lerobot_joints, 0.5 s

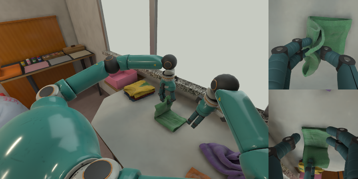R joints 111 82 -57 99 -75 85 45, 566 -228 129, 14 29 -95, -99 1 -14, 50, tips 0 -34 145, 12 33 147, -12 33 147. L joints 134 30 -79 62 -78 94 -32, 591 -41 104, 0 -2 -100, -5 -100 2, 3, tips 0 10 144, 12 -10 146, -12 -9 146. Torso joints 278. Base. Camera 106 -402 598, 49 67 -56, 77 -63 -8
{"right_j1.pos": 110.5, "right_j2.pos": 81.9, "right_j3.pos": -56.6, "right_j4.pos": 99.4, "right_j5.pos": -74.8, "right_j6.pos": 85.1, "right_j7.pos": 45.3, "right_grip.pos": 40, "right_thumb_x.pos": 0.0, "right_thumb_y.pos": -34.3, "right_thumb_z.pos": 145.4, "right_index_x.pos": 11.5, "right_index_y.pos": 33.1, "right_index_z.pos": 146.5, "right_middle_x.pos": -11.5, "right_middle_y.pos": 33.4, "right_middle_z.pos": 146.5, "left_j1.pos": 134.3, "left_j2.pos": 30.5, "left_j3.pos": -79.3, "left_j4.pos": 61.9, "left_j5.pos": -78.2, "left_j6.pos": 93.5, "left_j7.pos": -31.6, "left_grip.pos": 2, "left_thumb_x.pos": 0.0, "left_thumb_y.pos": 9.8, "left_thumb_z.pos": 144.0, "left_index_x.pos": 11.5, "left_index_y.pos": -10.4, "left_index_z.pos": 146.2, "left_middle_x.pos": -11.5, "left_middle_y.pos": -9.4, "left_middle_z.pos": 145.9, "t1.pos": 277.7, "forward.pos": 0.0, "left.pos": 0.0, "turn_left.pos": 0.0}

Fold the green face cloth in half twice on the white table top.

{"right_j1.pos": 109.3, "right_j2.pos": 83.7, "right_j3.pos": -55.9, "right_j4.pos": 99.8, "right_j5.pos": -73.6, "right_j6.pos": 84.2, "right_j7.pos": 43.8, "right_grip.pos": 40, "right_thumb_x.pos": 0.0, "right_thumb_y.pos": -34.5, "right_thumb_z.pos": 145.3, "right_index_x.pos": 11.5, "right_index_y.pos": 32.6, "right_index_z.pos": 146.4, "right_middle_x.pos": -11.5, "right_middle_y.pos": 33.2, "right_middle_z.pos": 146.8, "left_j1.pos": 132.8, "left_j2.pos": 26.7, "left_j3.pos": -80.6, "left_j4.pos": 59.7, "left_j5.pos": -79.8, "left_j6.pos": 91.8, "left_j7.pos": -30.4, "left_grip.pos": 0, "left_thumb_x.pos": 0.0, "left_thumb_y.pos": 2.8, "left_thumb_z.pos": 140.7, "left_index_x.pos": 11.5, "left_index_y.pos": -3.8, "left_index_z.pos": 143.8, "left_middle_x.pos": -11.5, "left_middle_y.pos": -3.9, "left_middle_z.pos": 144.1, "t1.pos": 277.7, "forward.pos": 0.0, "left.pos": 0.0, "turn_left.pos": 0.0}
